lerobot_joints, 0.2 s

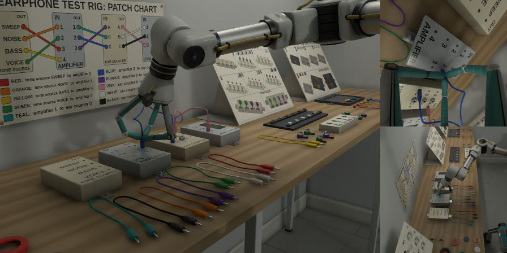R joints 96 34 -99 99 67 -72 71, 737 -112 35, 38 0 -92, 92 -1 38, 4, tips 0 -4 163, 8 7 164, -8 8 164. Torso joints 259. Base. Camera 68 509 318, 62 -75 -25, -77 -64 0
{"j1.pos": 96.4, "j2.pos": 33.9, "j3.pos": -99.3, "j4.pos": 98.8, "j5.pos": 66.8, "j6.pos": -72.3, "j7.pos": 70.9, "grip.pos": 2, "thumb_x.pos": 0.0, "thumb_y.pos": -3.7, "thumb_z.pos": 163.2, "index_x.pos": 7.7, "index_y.pos": 7.4, "index_z.pos": 164.2, "middle_x.pos": -7.9, "middle_y.pos": 7.6, "middle_z.pos": 164.2, "t1.pos": 259.0, "forward.pos": 0.0, "left.pos": 0.0, "turn_left.pos": 0.0}

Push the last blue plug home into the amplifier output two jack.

{"j1.pos": 95.7, "j2.pos": 34.0, "j3.pos": -99.9, "j4.pos": 98.8, "j5.pos": 66.5, "j6.pos": -72.0, "j7.pos": 71.0, "grip.pos": 8, "thumb_x.pos": 0.0, "thumb_y.pos": -14.7, "thumb_z.pos": 167.2, "index_x.pos": 12.7, "index_y.pos": 7.4, "index_z.pos": 167.2, "middle_x.pos": -12.9, "middle_y.pos": 7.6, "middle_z.pos": 167.2, "t1.pos": 258.0, "forward.pos": -0.1, "left.pos": 0.1, "turn_left.pos": 0.0}
